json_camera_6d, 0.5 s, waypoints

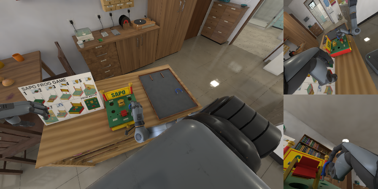R -68 59 703, -36 -59 72, 16 -80 -58, 0, tips 16 38 107, 25 54 110, 6 45 64, -14 43 57. L -468 115 459, 1 60 80, -73 56 -40, 35, tips 17 -21 123, 26 -72 125, 6 -73 124, -15 -73 121. Base. Head -33 54. Camera 1597, 0 -59 -81
{"right": {"position": [-0.068, 0.059, 0.703], "rotation": [-0.918, 0.089, -0.386, 0.164, -0.801, -0.575], "gripper": 0.000, "thumb": [0.016, 0.038, 0.107], "index": [0.025, 0.054, 0.110], "middle": [0.006, 0.045, 0.064], "ring": [-0.014, 0.043, 0.057]}, "left": {"position": [-0.468, 0.115, 0.459], "rotation": [0.684, 0.581, -0.441, -0.729, 0.555, -0.400], "gripper": 0.035, "thumb": [0.017, -0.021, 0.123], "index": [0.026, -0.072, 0.125], "middle": [0.006, -0.073, 0.124], "ring": [-0.015, -0.073, 0.121]}, "base": [0.000, 0.000, 0.000], "head": [-0.579, 0.945]}

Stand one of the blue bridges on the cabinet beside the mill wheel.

{"right": {"position": [-0.066, 0.066, 0.710], "rotation": [-0.898, 0.055, -0.436, 0.216, -0.809, -0.546], "gripper": 0.000, "thumb": [0.020, 0.049, 0.102], "index": [0.024, 0.043, 0.103], "middle": [0.006, 0.045, 0.064], "ring": [-0.013, 0.043, 0.057]}, "left": {"position": [-0.468, 0.116, 0.459], "rotation": [0.684, 0.581, -0.441, -0.729, 0.555, -0.400], "gripper": 0.035, "thumb": [0.017, -0.021, 0.123], "index": [0.026, -0.072, 0.125], "middle": [0.006, -0.073, 0.124], "ring": [-0.015, -0.072, 0.121]}, "base": [0.000, 0.000, 0.000], "head": [-0.578, 0.945]}
